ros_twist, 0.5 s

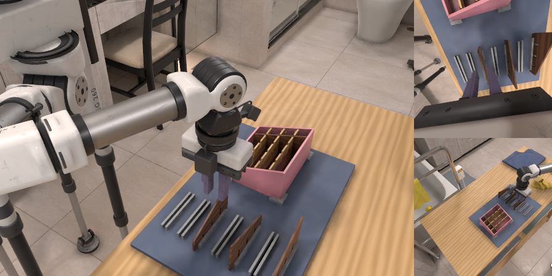R 609 44 109, 0 0 -100, 100 9 0, 20. Camera 886 -354 640, -46 61 -64, 80 60 0

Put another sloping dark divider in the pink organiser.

twist: {linear: {x: -0.001, y: -0.002, z: -0.042}, angular: {x: 0.00, y: 0.00, z: 0.00}}
gripper: {position: 0.020}
